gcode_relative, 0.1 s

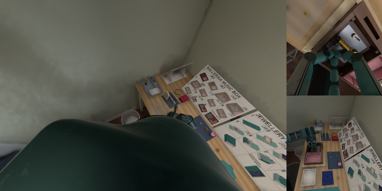R 342 -75 836, 0 0 -100, -38 -93 0, 1, tips 0 -9 151, 7 4 151, -8 5 151. Base. Camera 88 30 1607, 43 22 -88, 45 -89 0

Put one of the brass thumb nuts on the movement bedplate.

G91 G1 X1.1 Y0.2 Z-0.2 A0.0 B0.0 C0.0 S0.0
M100 (thumb) 0.0 -1.0 0.0
M100 (index) 2.0 1.0 1.0
M100 (middle) -2.0 1.0 1.0
